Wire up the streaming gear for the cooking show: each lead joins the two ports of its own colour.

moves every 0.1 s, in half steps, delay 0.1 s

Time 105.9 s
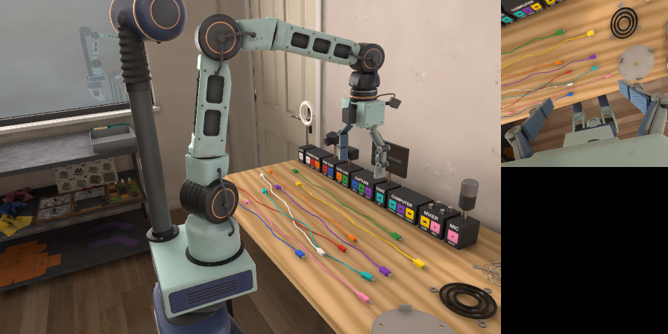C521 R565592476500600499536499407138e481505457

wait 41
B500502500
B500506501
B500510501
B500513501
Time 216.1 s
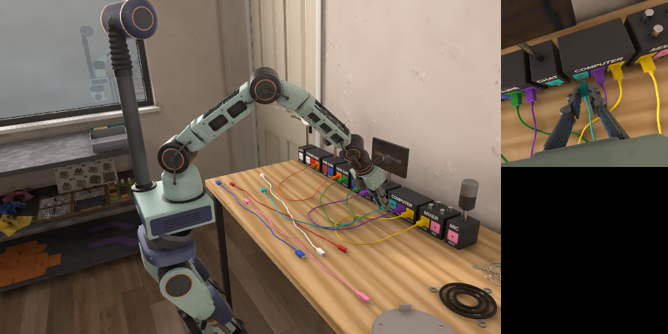C521 R609657547547586521541500409018e508542525

R500500500
hold
R506498502
R512498505
R514498505
R512500505
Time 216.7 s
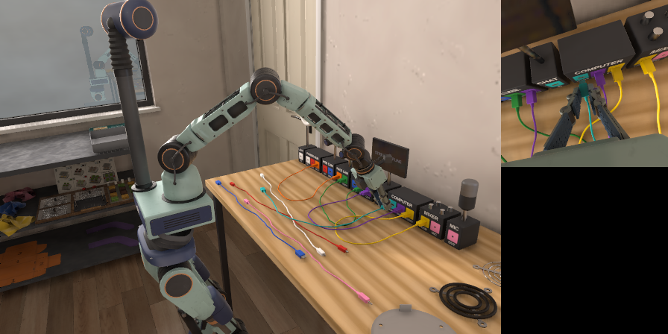C521 R610657547547586521541500409018e508543526

R514500505
R514502507
R512502507
R512502505
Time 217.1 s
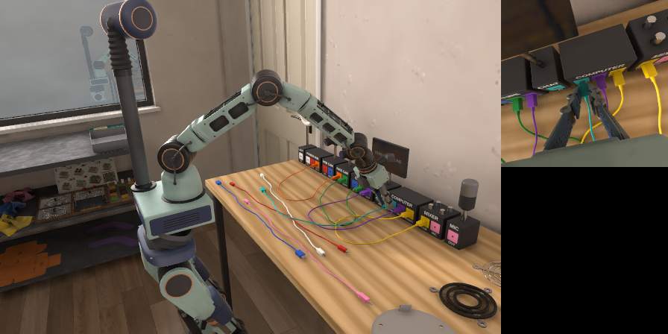C521 R612657548546586521541500409018e509544527

hold
hold
R516502507500500498500
R523502511
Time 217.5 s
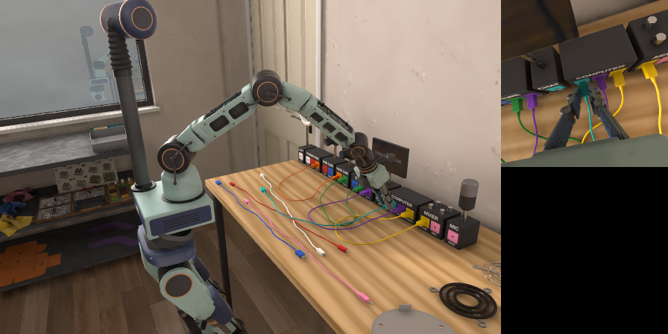C521 R612657548546587521541500409018e510544527

R527504512
R529504512
hold
hold
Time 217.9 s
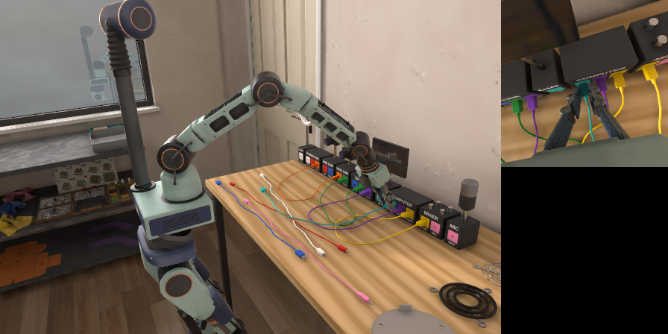C521 R613657549545587520541500409018e511546529

R512504505
R502504502
R498504500
R496502498
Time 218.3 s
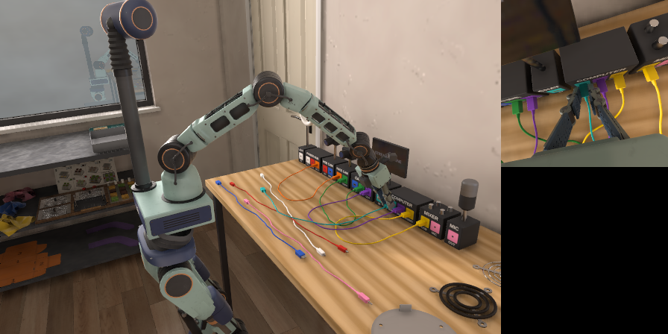C521 R613657549546587521541500409018e510545528

hold
hold
R496502498500500500511
hold
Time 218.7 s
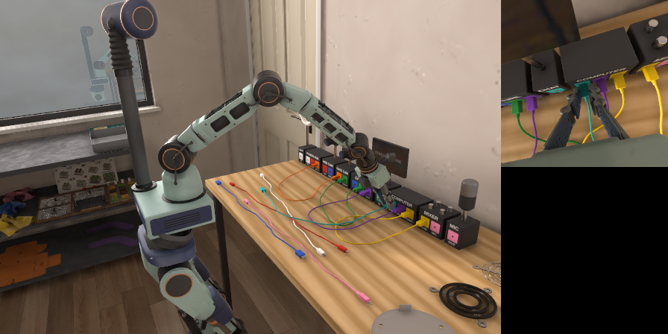C521 R613657549547586521541500409018e510545527

hold
hold
R494496500
R484486501
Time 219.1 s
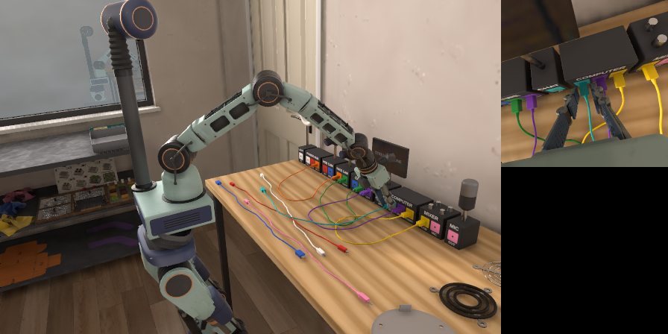C521 R613657548547586521541500409029e510545527

R466474506500494500500
R445464514500486500500
R427464523500478502500
R418468533500470502500
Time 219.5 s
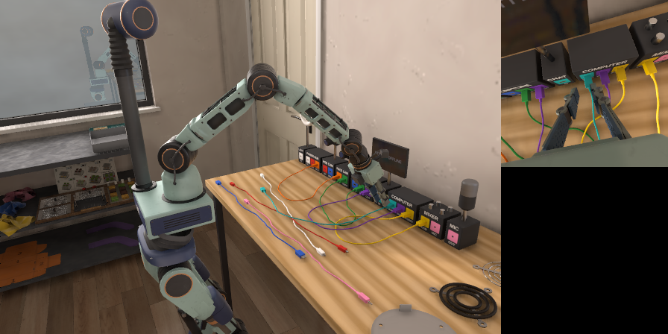C521 R605652550546586523546499411029e504538525

R414476542500466502500
R415482546500464502500
R413486550500462502500
R415490551500464500500
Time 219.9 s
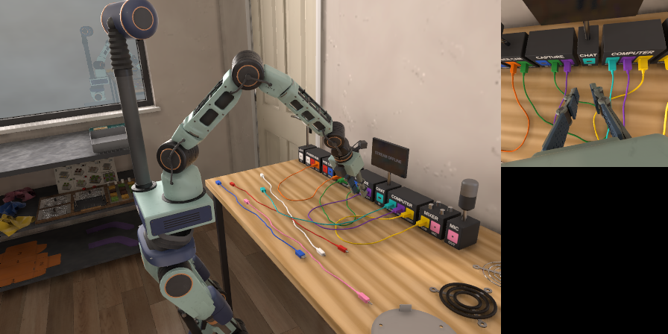C521 R586646558538586533566499425029e495529518

R417494553502464500500
R417496553502462502500
R419496553500464502500
R417498557500464502500e484488501
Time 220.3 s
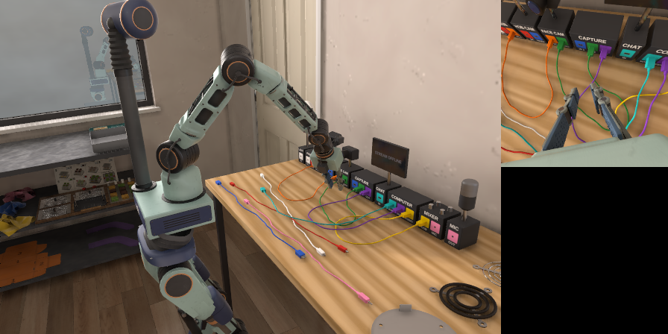C521 R568645569528586542584499445029e488525514

R417502557500464502500
R417504557500462502500
R419504555500462502500
R419506555502464502500
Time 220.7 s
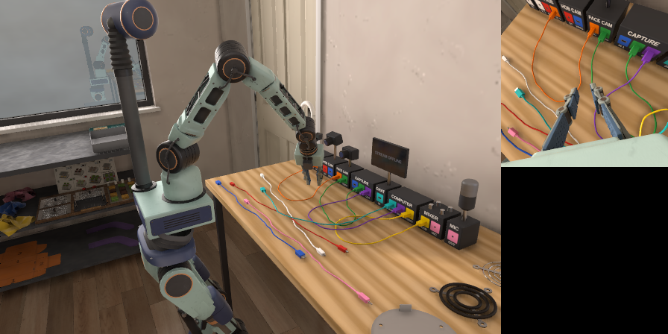C521 R549645581515587548595499470029e485523514

R419508557502464500500
R419510557500464500500
R419512557500464502500
R421514557500464502500
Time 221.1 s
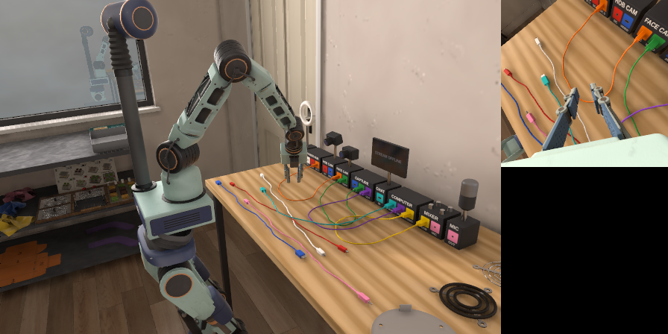C521 R531646593502587550600499497029e486522515

R423518555500464500500
R423522555500466500500
R433526550500470502500
R445528542500474502500
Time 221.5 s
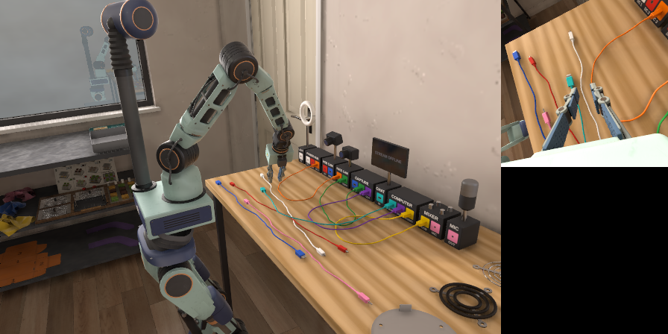C521 R514650605488587548597500524029e490525521

R462526528500482500500
R479518515
R492510504500498500500
hold
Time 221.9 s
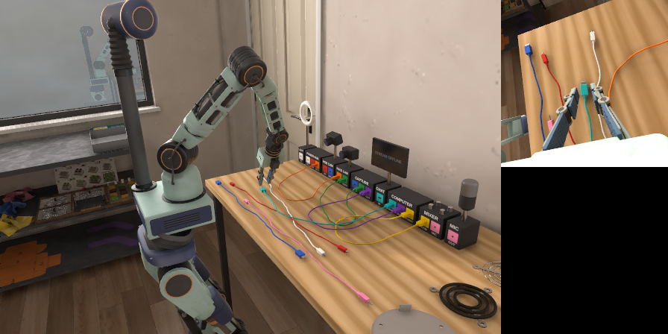C521 R505656612481587546593500538029e496528526

hold
R500500500
hold
R498504502500504500496
R496512502500510500500
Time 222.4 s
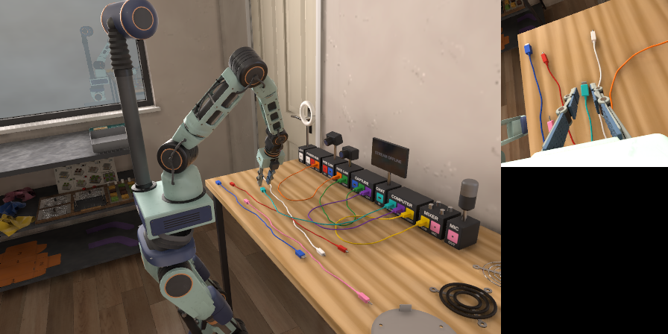C521 R504656612481587546593500538029e496529526

R496524502500514500500
R496534502500516500500
R496534502500512500500
R498524500
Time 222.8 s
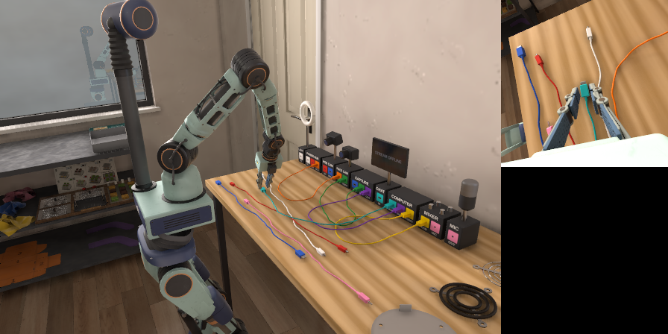C521 R504661613485587548596500529025e498530528

R500512500
R500504500
R500504500500500500490
R500504500500500500490
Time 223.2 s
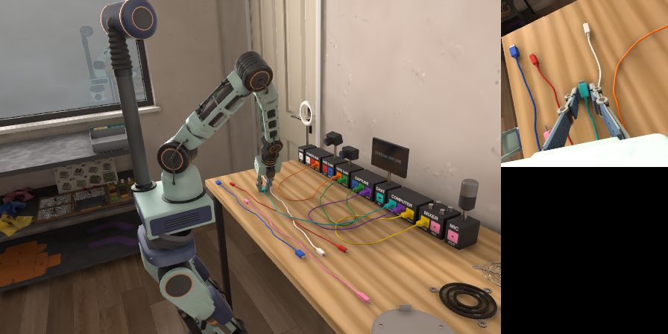C521 R503664613487587548596500527025e500532528

R500504500500500500490
R500504500500500500480
hold
hold
